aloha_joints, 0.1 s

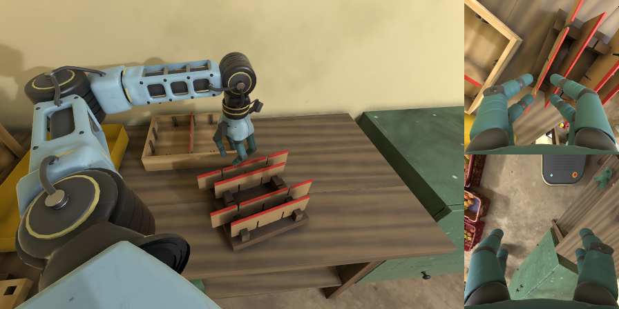R joints 142 51 -117 106 -57 97 139, 416 -225 1122, 0 0 -100, 0 100 0, 112, tips 19 -66 131, 19 66 131, -19 66 131, -19 -66 131. L joints 98 87 -95 120 -89 93 -54, 386 375 947, 0 2 -100, 7 -100 -2, 25, tips 19 20 131, 19 -21 131, -19 -21 131, -19 20 131. Torso joints 662. Head 49 45. Camera 106 62 1364, 46 53 -71, 75 -66 0
[1.712, 1.521, -1.657, 2.089, -1.560, 1.625, -0.937, 0.22, 0.019, 0.020, 0.131, 0.019, -0.021, 0.131, -0.019, -0.021, 0.131, -0.019, 0.020, 0.131, 2.473, 0.898, -2.045, 1.847, -0.993, 1.693, 2.421, 1.00, 0.019, -0.066, 0.131, 0.019, 0.066, 0.131, -0.019, 0.066, 0.131, -0.019, -0.066, 0.131, 0.662, 0.855, 0.785]

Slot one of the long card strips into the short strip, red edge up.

[1.814, 1.393, -1.772, 2.192, -1.517, 1.580, -0.927, 0.23, 0.019, 0.020, 0.131, 0.019, -0.021, 0.131, -0.019, -0.021, 0.131, -0.019, 0.021, 0.131, 2.475, 0.899, -2.047, 1.847, -0.993, 1.692, 2.420, 1.00, 0.019, -0.066, 0.131, 0.019, 0.066, 0.131, -0.019, 0.066, 0.131, -0.019, -0.066, 0.131, 0.662, 0.854, 0.785]
